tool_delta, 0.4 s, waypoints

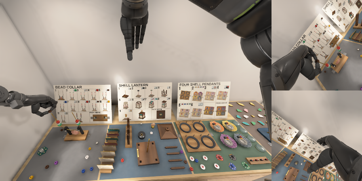R -20 97 354, 0 100 0, -5 0 100, 96, tips 15 -12 123, 21 106 124, 4 106 125, -13 107 122, -28 104 102. L -467 422 363, 0 100 0, -38 0 -92, 4, tips 18 -33 106, 18 -59 108, 7 -45 64, -10 -42 57, -21 -41 52. Base. Head -3 36. Camera 675, 0 60 80, 100 0 0

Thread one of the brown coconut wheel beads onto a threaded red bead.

R500500500t500500500 L500500513500500500496t500497499i501505498m500500500r500500500l500500500 B500500500
